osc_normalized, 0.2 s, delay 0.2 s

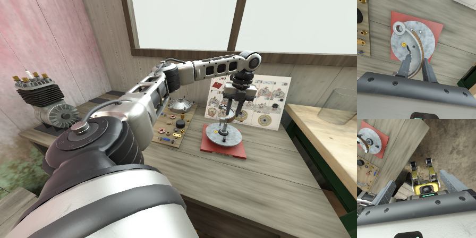R 341 25 488, 0 0 -100, 0 -100 0, 110. L 520 346 170, -1 1 -100, 70 -71 -1, 28. Base. Head 60 35. Camera 85 76 448, 42 71 -57, 86 -51 0

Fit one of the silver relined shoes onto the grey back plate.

[0.000, 0.000, 0.000, 0.000, 0.000, 0.000, -1.00, 0.044, -0.051, -0.135, -0.003, -0.002, 0.006, 0.67, 0.000, 0.000, 0.000, 0.000, 0.000]
